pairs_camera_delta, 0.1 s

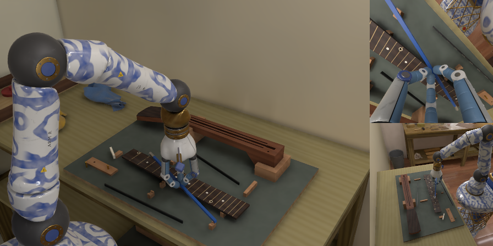R -11 149 1086, 5 84 54, -90 -20 40, 2, tips 0 -8 145, 11 6 147, -6 2 146. Base. Camera 777, -5 -85 -53

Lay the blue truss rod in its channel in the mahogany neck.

position x=+6 y=-11 z=+5 rotation rx=+0.7 ry=+7.8 rz=+5.4 grip=+3 thumb thumb_x=+0 thumb_y=+13 thumb_z=-7 index index_x=-23 index_y=-13 index_z=-16 middle middle_x=+19 middle_y=-7 middle_z=-12 | base forward=+0 left=+0 turn_left=+0.0
